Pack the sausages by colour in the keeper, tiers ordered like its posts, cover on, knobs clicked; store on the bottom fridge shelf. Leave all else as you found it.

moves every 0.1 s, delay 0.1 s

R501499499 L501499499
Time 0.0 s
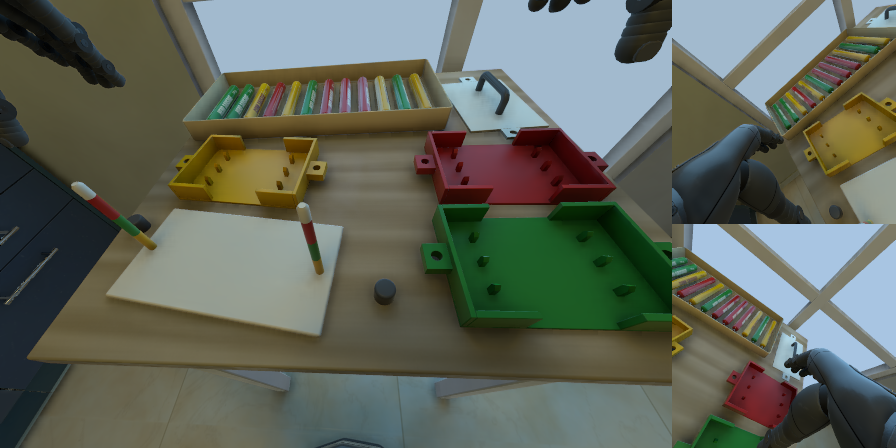C552 R542515302500600500514500599096t515488623i521606624m504606625r487607622l472604602e601504246 L433525311500600500486500401096t515512623i521394624m504394625r487393622l472396602e377525254 E509524

R501496498 L501496498
R500489496501500500500e498496501 L500489497501500500500e503497504
R500481495e498489500 L500481496e503492505
R500475495501500500500e498481497 L500475495501500500500e503484502
R500472496501500500500e497476495 L501472496501500500500e504479500
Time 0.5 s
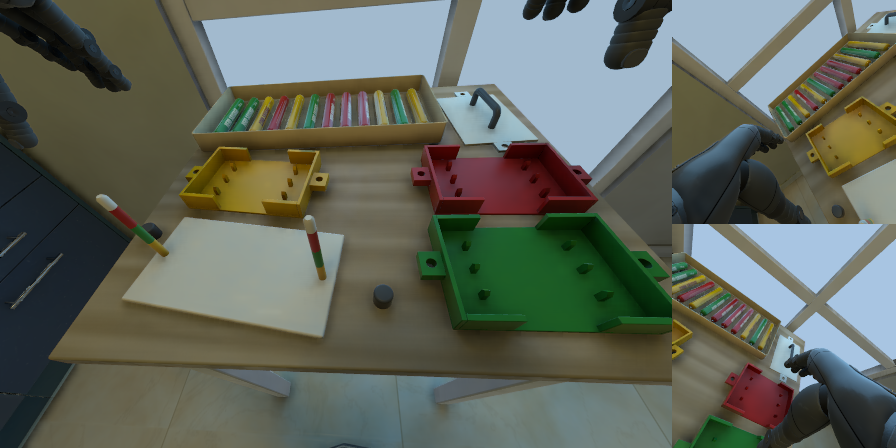C551 R542515304500600501514499599096t515488623i521606624m504606625r487607622l472604602e600506248 L433526313500600501486501401096t515512623i521394624m504394625r487393622l472396602e378528257 E509524

R501472498e495476495 L501471498e506478501
R501472500e495476494 L501472500e507477501
R501477500e496478494 L501476500e505479498
R501481500e498480494 L501480500e503481496
R501479499e497479494 L501479499e503480496
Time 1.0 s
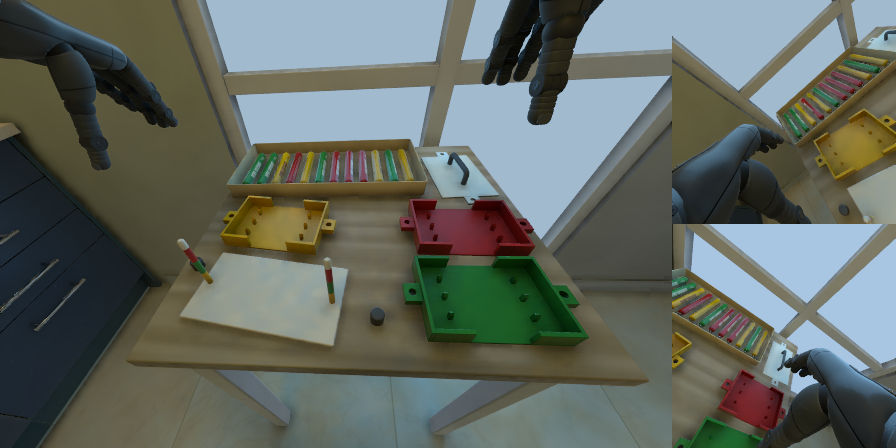C544 R544522316500600501515499599096t515488623i521606624m504606625r487607622l472604602e600514257 L436532326501600501485501401096t515512623i521394624m504394625r487393622l472396602e382537271 E509524

R501478499e497478493 L501478499e503479496
R501479500e497479494 L501478500e504480497
R501480500e497479494 L501479500e504481498
R501481500e497479494 L501481500e504482497
R501481500e497480495 L501481500e504482498
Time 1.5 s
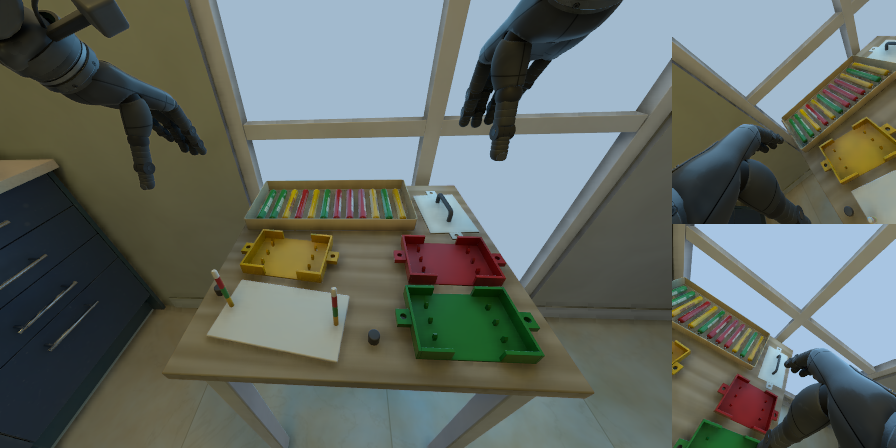C539 R547529328500600501516499599096t515488623i521606624m504606625r487607622l472604602e600519264 L438539338500600501485501401096t515512623i521394624m504394625r487393622l472396602e386544281 E509524

R501480501e496479495 L501479500e506482499
R501481501500500500500e496479495 L501480501499500500500e506482499
R501485501499500500500e497482496 L501485501e505485499
R501491501e498487497 L501490501e505491500
R501497501 L502496501e505501503
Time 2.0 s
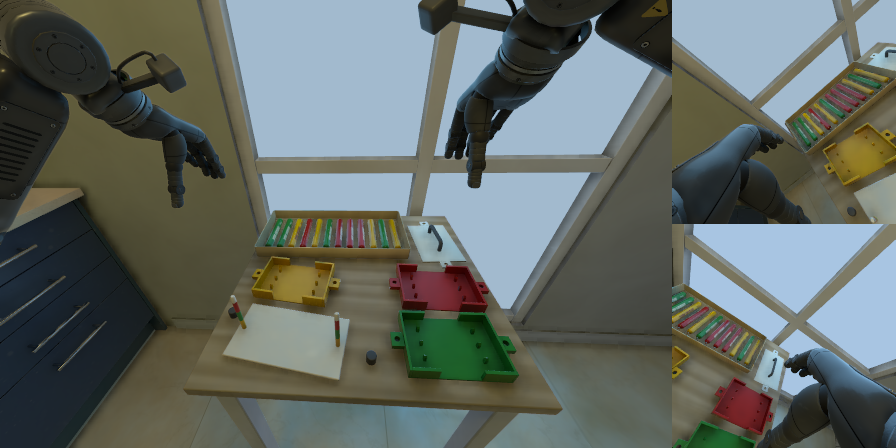C534 R549536340500600500516500599096t515488623i521606624m504606625r487607622l472604602e600526272 L440547350501600500484500401096t515512623i521394624m504394625r487393622l472396602e390552292 E509524

R502500501 L501500500
hold
hold
hold
L501497498
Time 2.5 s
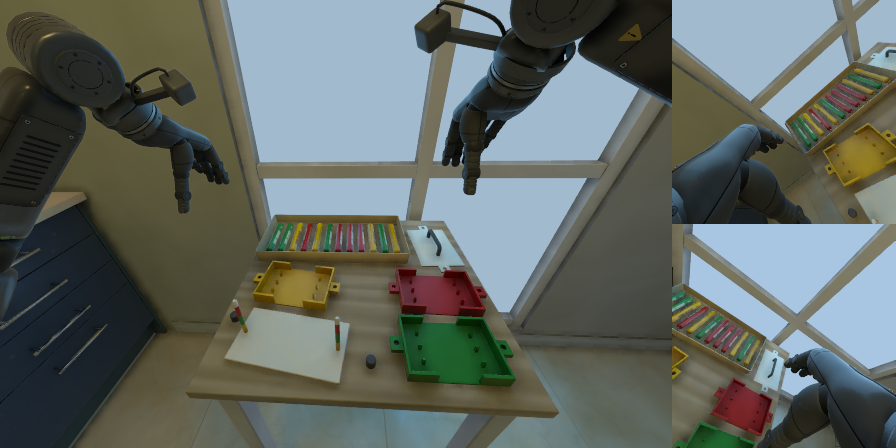C533 R549538341500600500516500599096t515488623i521606624m504606625r487607622l472604602e600526273 L440548352501600500484500401096t515512623i521394624m504394625r487393622l472396602e391554293 E509524

B494504508
B482510525
R498497496500500500500 L498497496500500500500 B469517542
B462520552
L494497494 B462520551
